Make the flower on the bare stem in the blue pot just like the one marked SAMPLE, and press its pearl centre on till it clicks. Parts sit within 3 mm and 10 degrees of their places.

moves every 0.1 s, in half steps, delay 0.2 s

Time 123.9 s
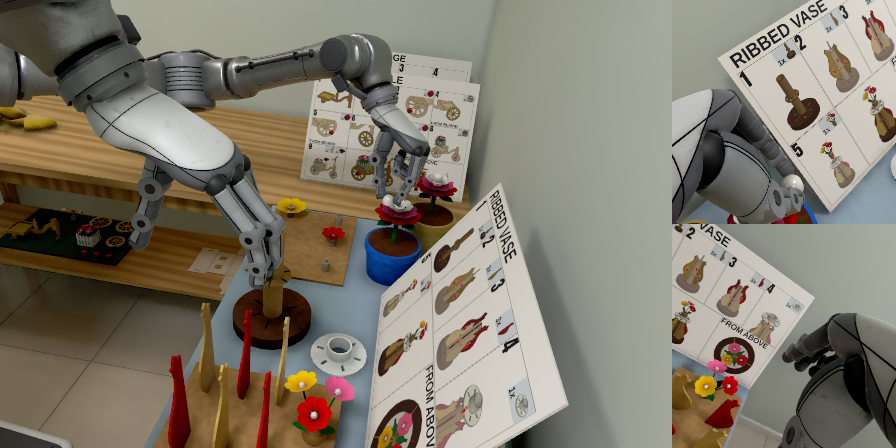C531 R481569345500600500597500476103t509490633i525612635m507613635r489613631e417527273 L538599440487596477413500549005t516464634i517435636m507452570r489454561e440576485

L521506532
L510520517
hold
hold
hold
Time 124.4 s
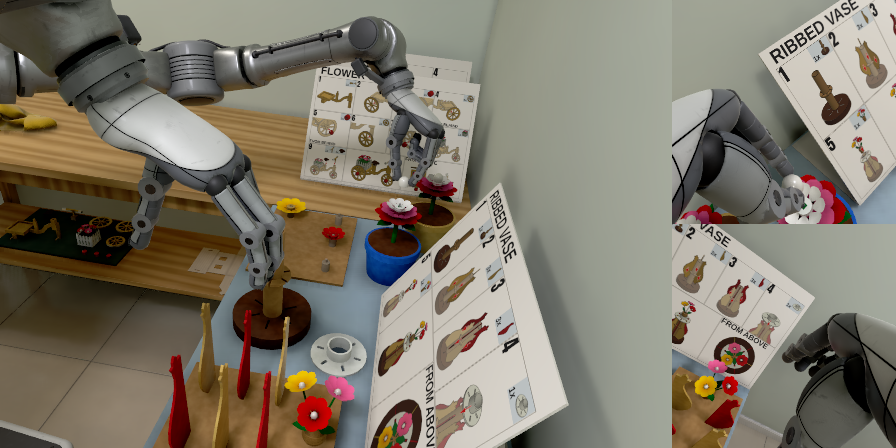C531 R481569345500600500597500476103t509490633i525612635m507613635r489613631e417527273 L545598449487596477413500549005t516464634i517435636m507452570r489454561e445569480

Lt501492498i502509497
L497498500
L497500500
L496512498
L496526498
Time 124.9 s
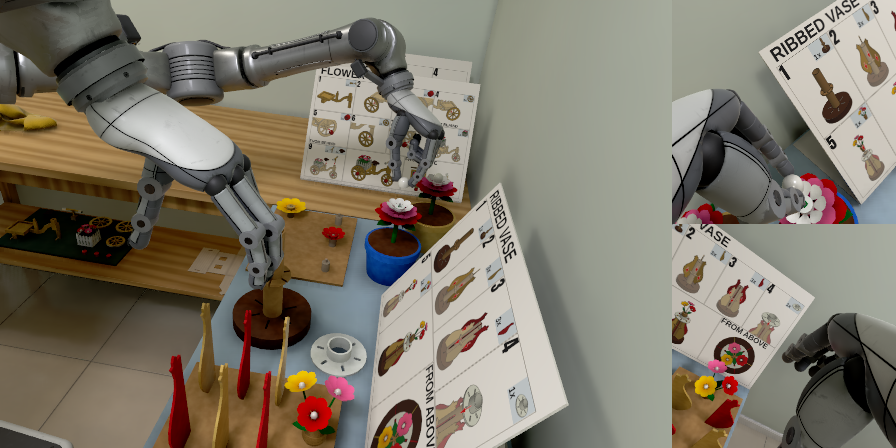C531 R481569345500600500597500476103t509490633i525612635m507613635r489613631e417527273 L545598449487597477413500548005t516465635i517435636m507452570r489454561e445570480

L497530500
L497526500
L494520499
L496514498
L496508498e505498494
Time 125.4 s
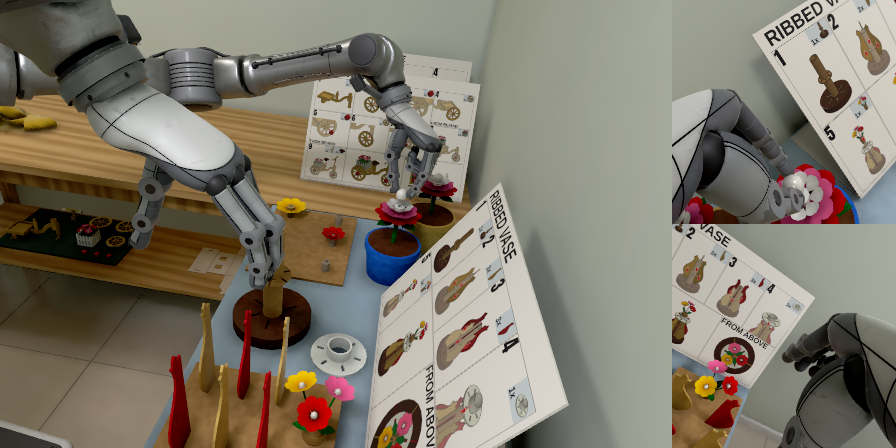C531 R481569345500600500597500476103t509490633i525612635m507613635r489613631e417527273 L545604449487597477413500548005t516465635i517435636m507452570r489454561e444573480

L496508498
L496506498
L496508498
hold
hold
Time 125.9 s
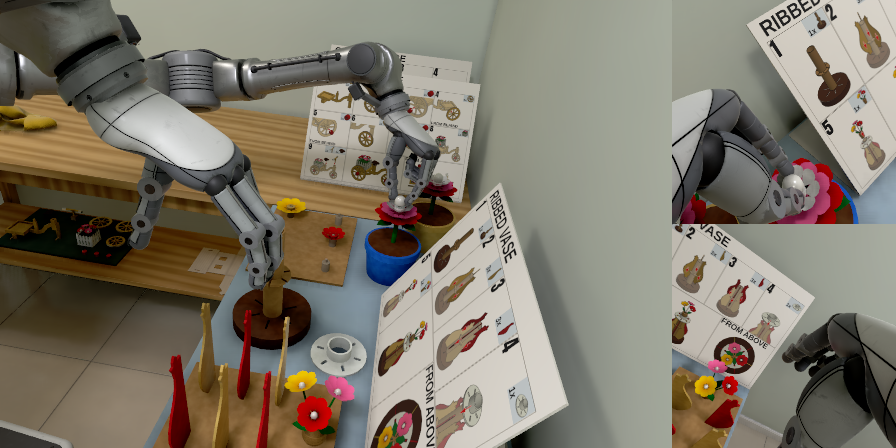C531 R481569345500600500597500476103t509490633i525612635m507613635r489613631e417527273 L545607449487597477413500548005t516465635i517435636m507452570r489454561e444574480

hold
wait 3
L494498499
hold
hold
hold
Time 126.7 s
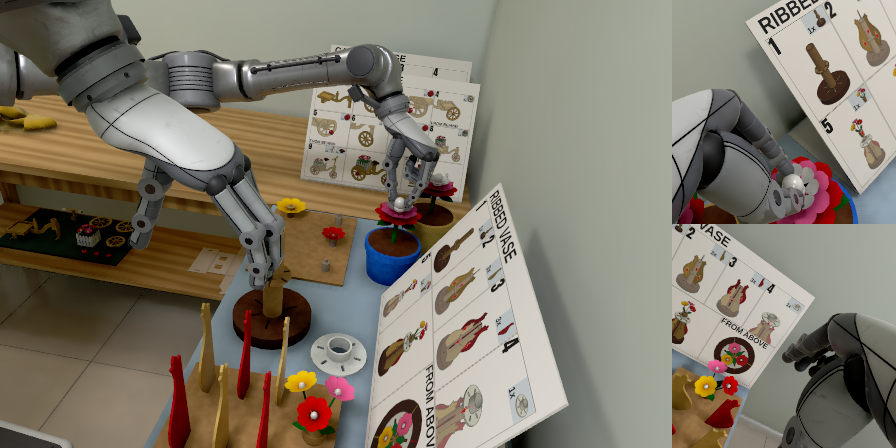C531 R481569345500600500597500476103t509490633i525612635m507613635r489613631e417527273 L545608449488597477413500548005t516465634i517435636m507452570r489454561e443574481

L496498498t502487497i501513496
L496502498t503483495i502517494m500500499
L496504498m500500498
L496506498i503518494r500499499
L496510498
L497512500
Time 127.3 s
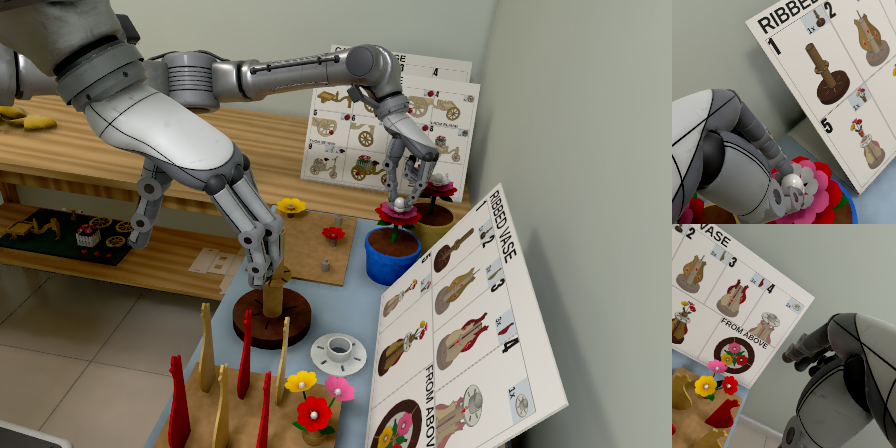C531 R480569345500600500597500476103t509490633i525612635m507613635r489613631e417527273 L545608449488597477412500548004t516464635i517435636m507451569r489454561e443574481

L497514500
L496514498
hold
hold
L497508500
L496502498
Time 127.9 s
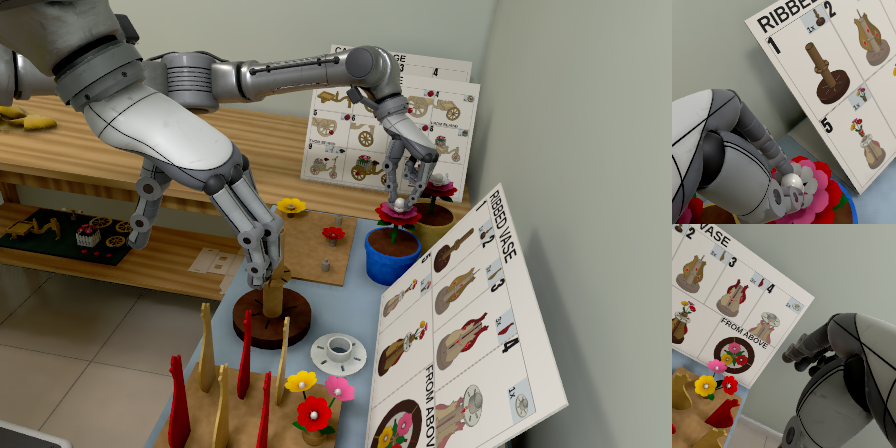C531 R480569345500600500597500476103t509490633i525612635m507613635r489613631e417527273 L545609449488597477412501548004t516463634i517435636m507452568r489453560e443575480

L496500498
L496496498
hold
L494494499
hold
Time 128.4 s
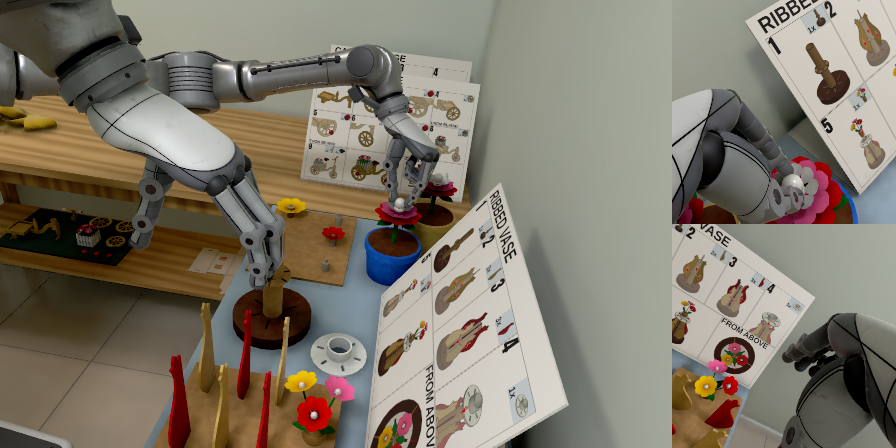C531 R481569345500600500597500476103t509490633i525612635m507613635r489613631e417527273 L545608449487597477412500548004t516463634i517435636m507452568r489453560e443574480

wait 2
Lt501492498i501509497
Lt500499500i500500501
Lt500501500i500499500
hold
Lt500501500i500500499
Lt500502500
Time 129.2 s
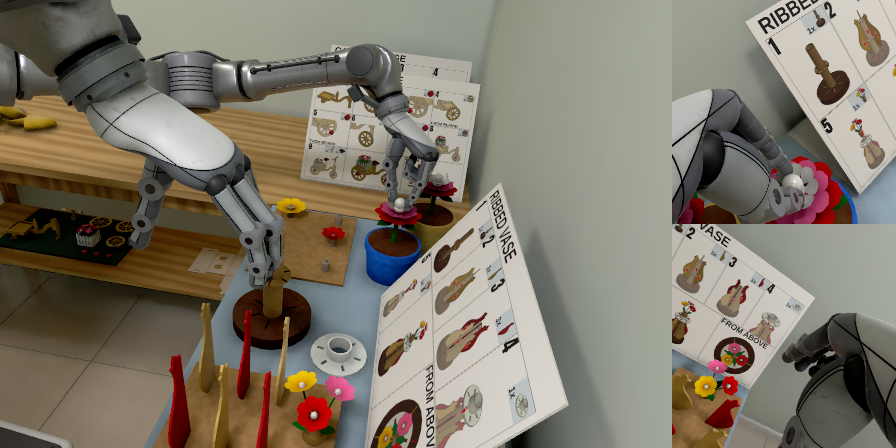C531 R481569345500600500597500476103t509490633i525612635m507613635r489613631e417527273 L545608449488597477413500548006t516464635i516433637m507452568r489453560e443574481

Lt499505500i499496499m500500501r500500501
Lt499507500i500493499m500501505r500502505
Lm500501504r500503507
Li500498500m499501508r500502507
Lr500501505
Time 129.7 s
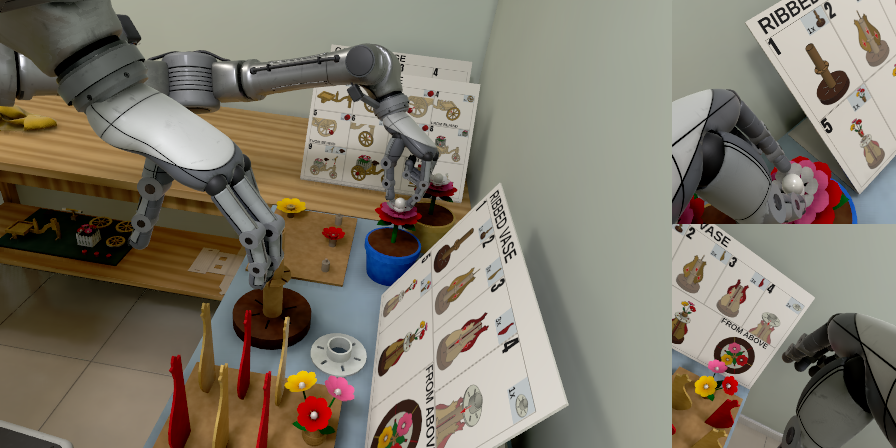C531 R481569345500600500597500476103t509490633i525612635m507613635r489613631e417527273 L544608449487597477413500548014t515470635i516427635m507452571r489455564e443574481

Lm499500506r500500503
Lm500500502r500500502
Lm500500502
L496484498
L496466498
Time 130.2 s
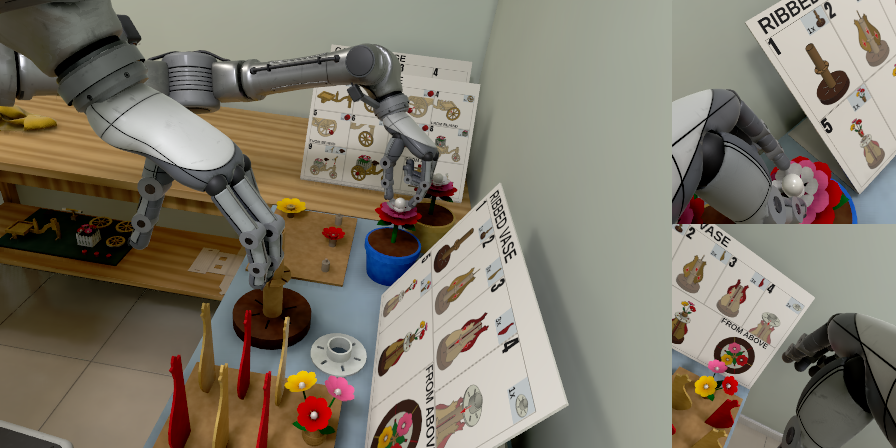C531 R481569345500600500597500476103t509490633i525612635m507613635r489613631e417527273 L544608449487597477413500548016t515472635i516426635m507453579r489456571e443574481

L493446498503500498500
L487430492511500494500
L473422488516500491500
L457426482518500491500
L440440480518500491500
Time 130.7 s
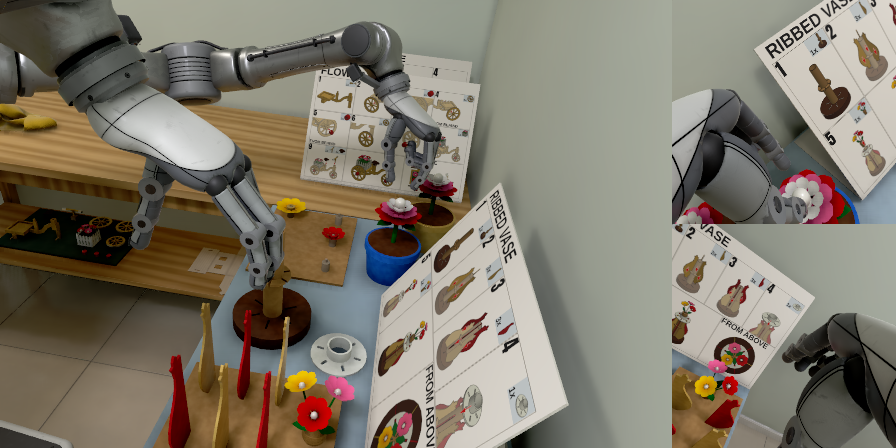C531 R481569345500600500597500476103t509490633i525612635m507613635r489613631e417527273 L543597449490598482412500548016t515472635i516426635m507454580r489456571e443571482

L431452474517500490500
L431464474516500491500e468486541
L439474478512500493500
L459484485508502497500
L481492492
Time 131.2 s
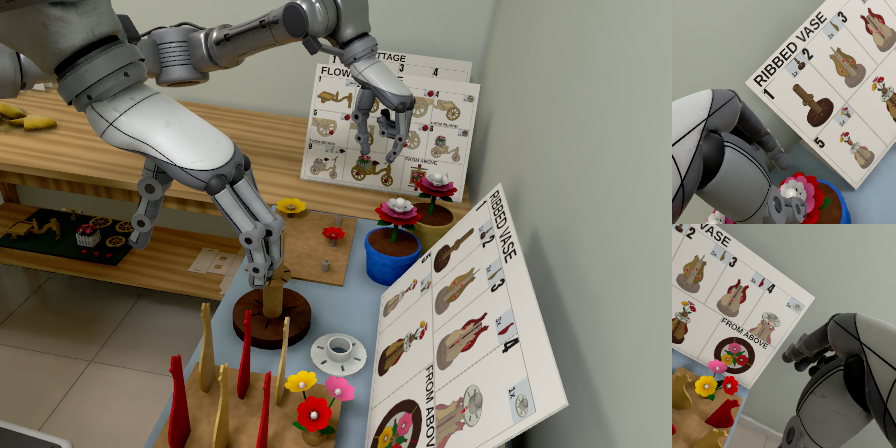C531 R481569345500600500597500476103t509490633i525612635m507613635r489613631e417527273 L529584444499600498412501548016t515472635i516426635m507454580r489456571e435566494

L495498496501500502500
hold
hold
hold
hold
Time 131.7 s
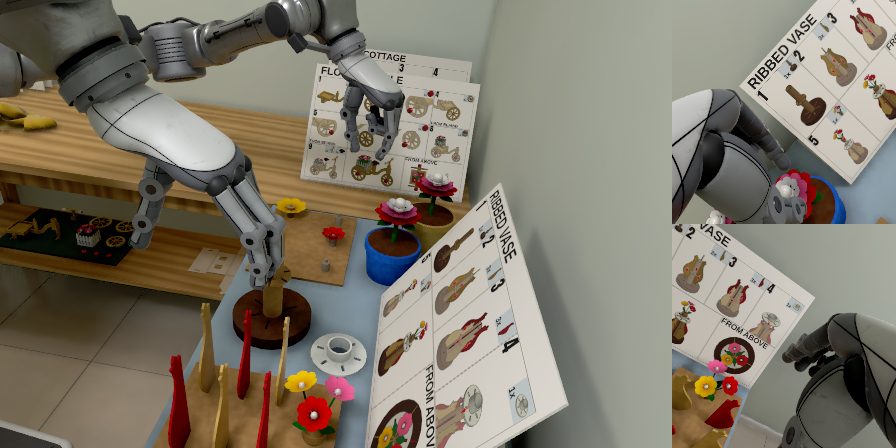C531 R481569345500600500597500476103t509490633i525612635m507613635r489613631e417527273 L526583443500600500412500548016t515472635i516426635m507454580r489456571e433565496

hold
hold
hold
hold
hold
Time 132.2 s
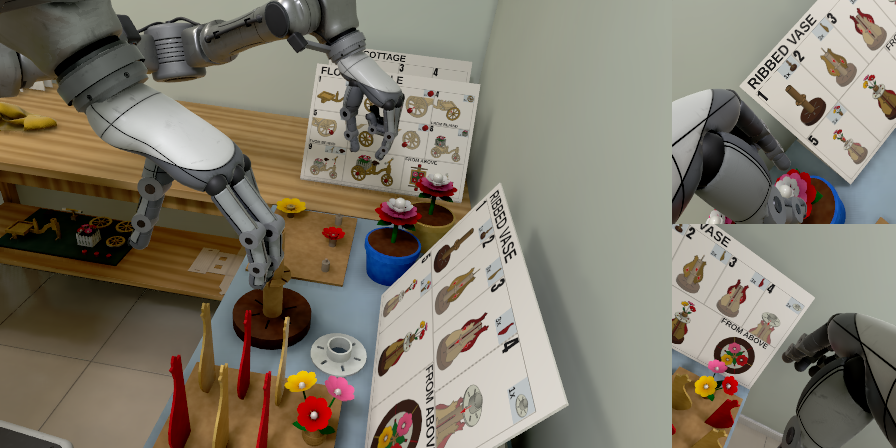C531 R481569345500600500597500476103t509490633i525612635m507613635r489613631e417527273 L525583443500600500412500548016t515472635i516426635m507454580r489456571e433565496

hold
hold
hold
hold
hold
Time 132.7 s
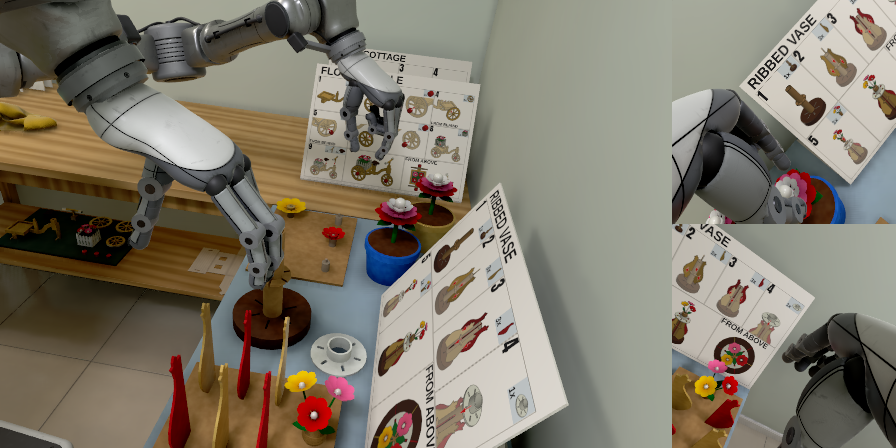C531 R481569345500600500597500476103t509490633i525612635m507613635r489613631e417527273 L525583443500600500412500548016t515472635i516426635m507454580r489456571e433565496

done
